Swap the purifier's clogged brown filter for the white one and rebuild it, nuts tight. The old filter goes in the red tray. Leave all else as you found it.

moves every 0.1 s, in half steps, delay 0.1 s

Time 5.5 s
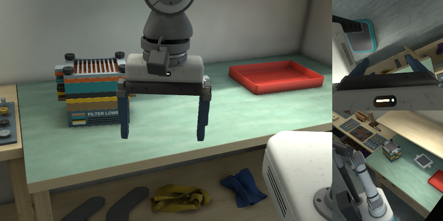C526 R502578377500600500400500502110e575462386

hold
R500504500
R500518500e500518500
R500534500e500536500
R500548500e498546499
R500552500e494546498
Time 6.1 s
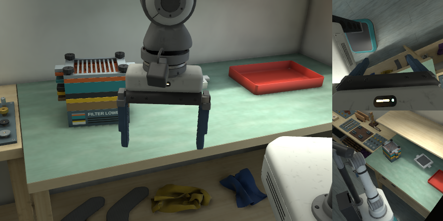C526 R502584377500600500400500502110e574467386

R500552500e496544499
R500546500e500544500
R502542501e502544501
R502542501e502544501
R500536500e506542502
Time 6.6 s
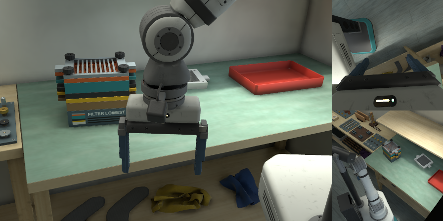C526 R502597377500600500400500502110e574479386

R500522500e508532500
R500506500
hold
hold
hold
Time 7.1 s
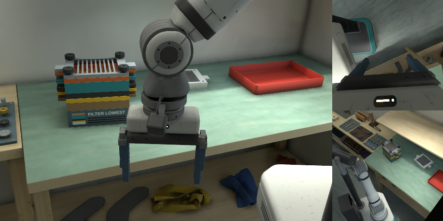C526 R502599377500600500400500502110e575483386

hold
B503500500
B512500500
B521500500
B522500500
B513500500
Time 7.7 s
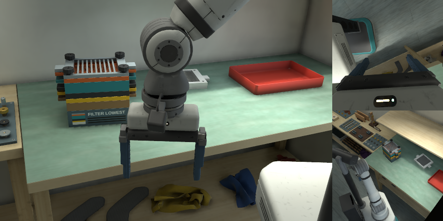C526 R502599383500600500400500502110e575483392

hold
hold
hold
hold
hold
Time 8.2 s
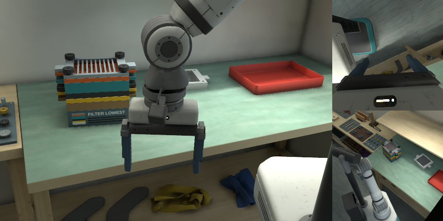C526 R502599385500600500400500502110e575483393

R494482521502500501460
R486464546504498501460
R478460577504498499460
R471466596506498500460
R468472607506498500460
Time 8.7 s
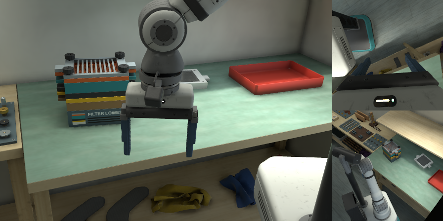C526 R499593396500600503400500501092e576483397

R470472608508498500460
R470472608508498500463
R467474609508498500500
R469474610508498500500
R470472608508498500500
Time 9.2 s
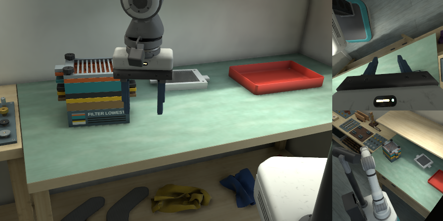C526 R490586424500600509400500499047e571485405

R468472607508498500500
R467472609508498500500
R467472609508498500500
R468472607508498502500
R468472607508498502500
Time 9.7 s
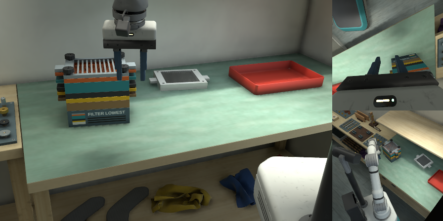C526 R482578452500599515400500498042e564489415

R470474608508498500500
R472482600506498500500
R475496588506498500500
R482514559
R490526530
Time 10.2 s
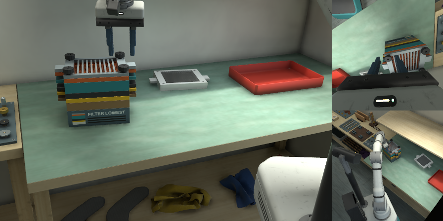C526 R475575477499598520400500496042e556497425

R497520510
hold
hold
hold
R503514505
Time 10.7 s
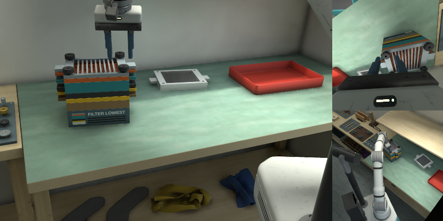C526 R474578480499598521400500496042e555498426

R507528512
R508536517
R506534516
R504530509502500501500
R503524505
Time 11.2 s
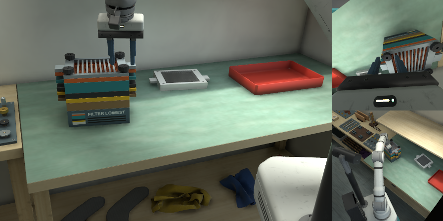C526 R476585483499598521400500496042e554499428

R501514502
R499504502
hold
R501498498500500500460
R501500498500500500460
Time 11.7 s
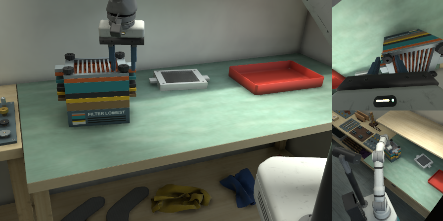C526 R476587483499598521400500496042e553500428

R500500500500500500460
R500500500500500500462
hold
hold
R502498499
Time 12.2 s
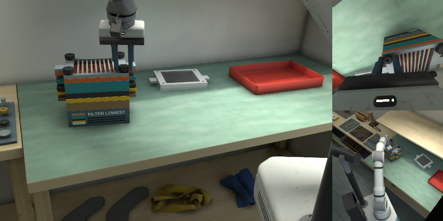C526 R476588483499598521400500496027e553500428

R514498493
R531498485
R548498475
R555498473
R552498474
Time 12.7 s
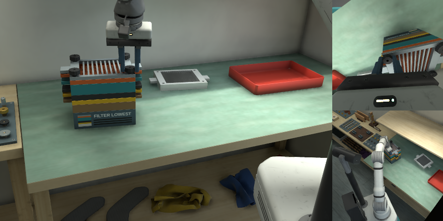C526 R483588480498598522400499496026e559495425

R552498474
R555498473
R553498473
R553498473
R553498473
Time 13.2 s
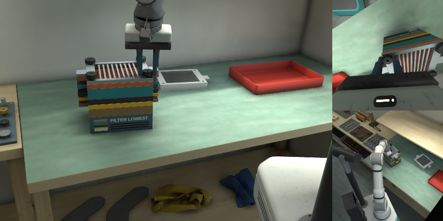C526 R495588474498598522400499496026e568488420

R555498473
R553498473
R553498473
R553498473
R554498475
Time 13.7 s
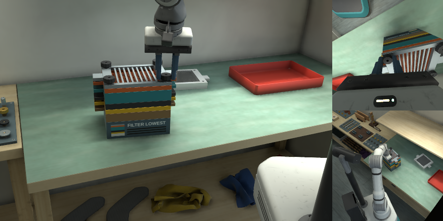C526 R507588468498598522400499495026e578483415

R554498475
R550498476
R543498476
R536498481
R529498485
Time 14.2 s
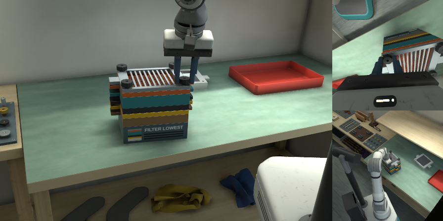C526 R517588462498598522400499496026e587480411

R519498492
hold
hold
R500500500500500500500
hold
hold
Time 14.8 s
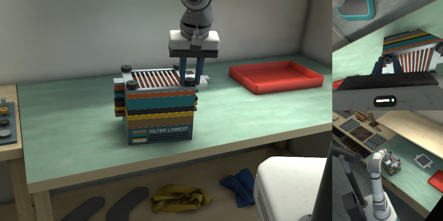C526 R519588461498598522400499495026e588480410

hold
R500500500500500500516
hold
hold
hold
R502498501
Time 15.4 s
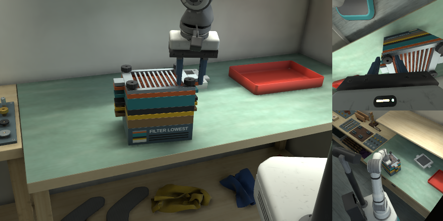C526 R519588461498598522400499495042e588480410

R504480499498504499500
R505458495496508499500
R508454494496518499500
R511468490496528501500
R509480490494534500500
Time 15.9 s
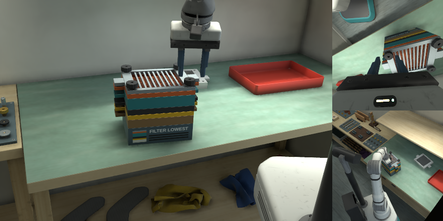C526 R520581461501598520400500504042e591479408

R509484490492536500500
R505486495492536500500
R502488499493536502500
R499490502493536502500
R495490503493536502500
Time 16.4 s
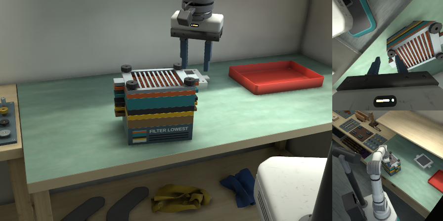C526 R522577459504599513407499536042e591479409

R492492506495536503500
R492494508495536503500
R492500508495536505500
R492504506495536505500
R495510503495536505500
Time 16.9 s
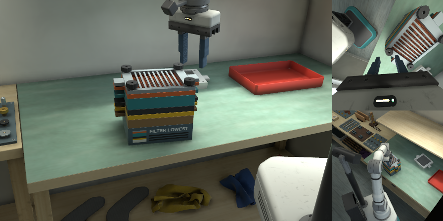C526 R520576461504600506423499564042e589480411

R498512501495536505500
R498518501495534505500
R498520501497530505500
R498524499499524504500
R500524500499516502500
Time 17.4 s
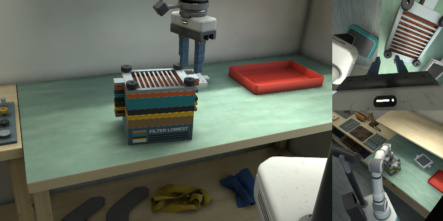C526 R519580461501600501445500584042e587480413

R500518500
hold
hold
hold
R498510499
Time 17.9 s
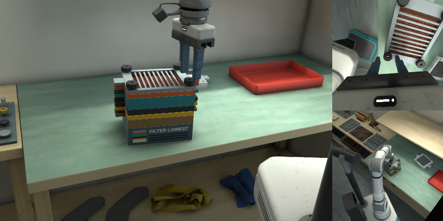C526 R519583461500600501449500586042e586481414

R498522499
R500526500
R500522500
hold
R500504500
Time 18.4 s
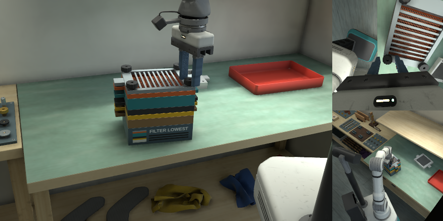C526 R519588461500600501449500586042e584481415

hold
R500500500499500502476
hold
hold
hold
hold
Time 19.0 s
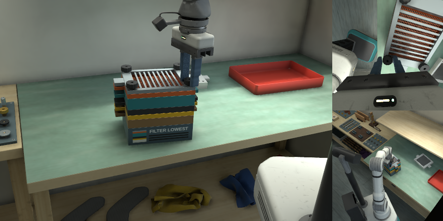C526 R519588461500600500449499586027e584481415

hold
R500498500500476500500
R500498500500432500490
R500498500500398500500
R500498500500386500500
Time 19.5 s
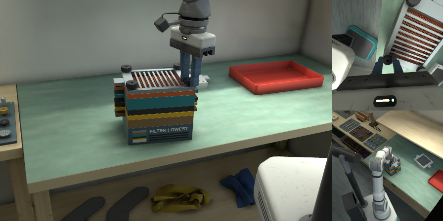C526 R519588461500600500426499567026e584481415

R500498500500384500500
R500498500500384500500
R500498500500384500500
R500498500500384500500
R500498500500384500500
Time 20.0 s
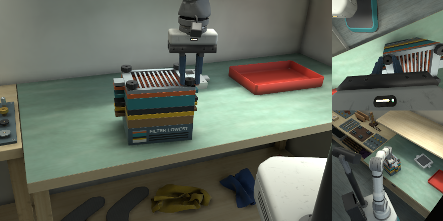C526 R519588461500600500404500472026e584481415

R498498499500384500500
R498498499500384500500
R498498499500384500500
R498498499498384499500
R498498499498384499500
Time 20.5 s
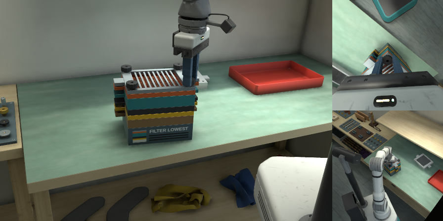C526 R519588461500600501475501403026e584481415

R498498499498384499500
R498498499498384501500
R498498499498384501500
R498498499498384499500
R499498498498384499500
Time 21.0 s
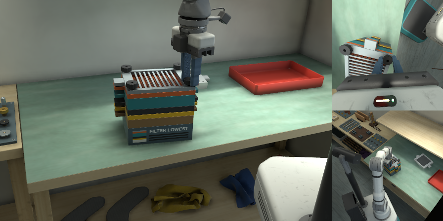C526 R519588461500600501570500428026e584481415

R499498498498384499500
R499498498498384499500
R499498498498384499500
R499498498500384500500
R499498498500384500500
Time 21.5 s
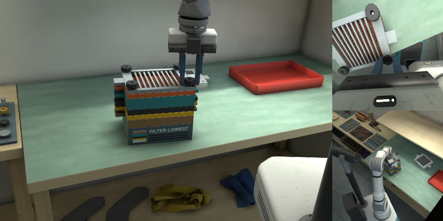C526 R519588461500600501597500522026e584481415

R501498498500408500510
R501498498500452500509
hold
R501500498500498500500
hold
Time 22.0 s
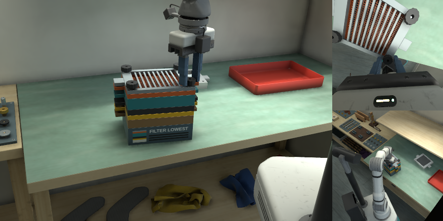C526 R519587461500600501573500568035e585481415

R500500500
hold
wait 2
R500500500500546500500
R500500500500594500500
R500500500500616500500
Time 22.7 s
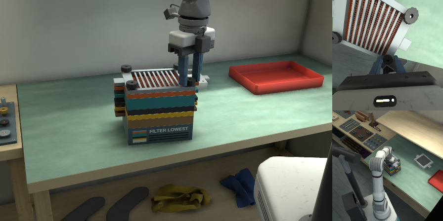C526 R519588461500600501586500552035e584481415

R500500500500618500500
R500500500500618500500
R500500500500618500500
R500500500500618500500
R500500500500618500500
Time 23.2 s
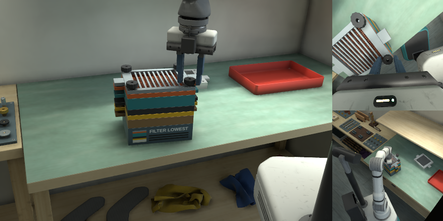C526 R519588461500600501588500452035e584481415

R500500500500616500500
R500500500500616500500
R500500500500618500500
R500498500500618500500
R500498500500618500500
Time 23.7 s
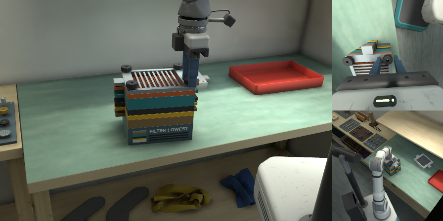C526 R519588461500600501503501400035e584481415

R500500500500618500500
R500500500500618500500
R500500500500618500500
R500500500499618502500
R500500500499618502500
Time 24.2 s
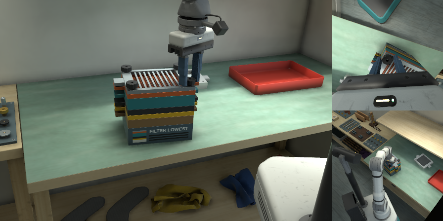C526 R519588461500600501415500447035e584481415

R502500501500618500500
R500498500500616500500
R500500500500616500500
R500500500500618500500
R500500500500618500500
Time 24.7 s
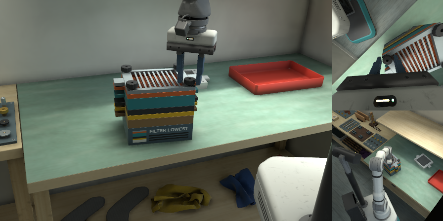C526 R519588461500600501411500546035e584481415

R500498500500618500500
R500500500500618500500
R500500500500618500500
R500500500500618500500
R500500500500610500500
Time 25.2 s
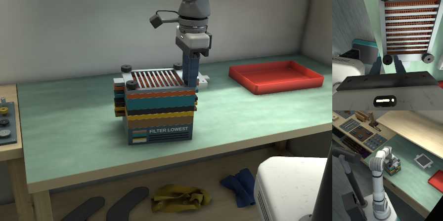C526 R519588461500600500495500600035e584481415

R500500500500572500500
hold
hold
R500498500500500500483
hold
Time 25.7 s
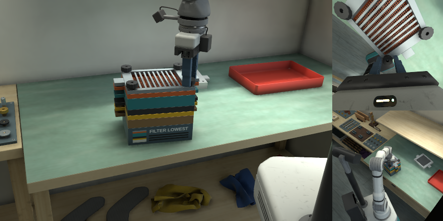C526 R519588461500600500537500593035e584481415

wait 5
R502500499500500500490
hold
hold
hold
hold
R502500499500454500500
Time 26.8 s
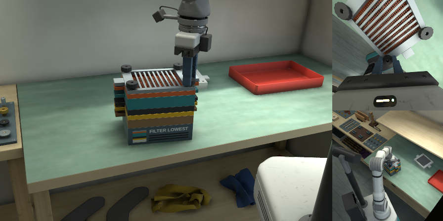C526 R519588461500600500537500593026e584481415

R502500499500406500500
R502500501500382500500
R502500501500382500500
R502500501500382500500
R502500501500380500500
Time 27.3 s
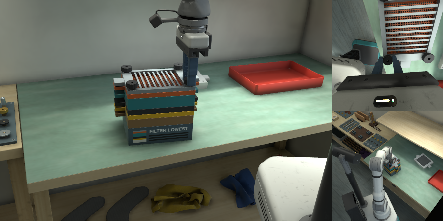C526 R519588461500600500457500590026e584481415

R501500502500380500500
R501500502500380500500
R499500502500382500500
R499500502500382500500
R499500502500380500500
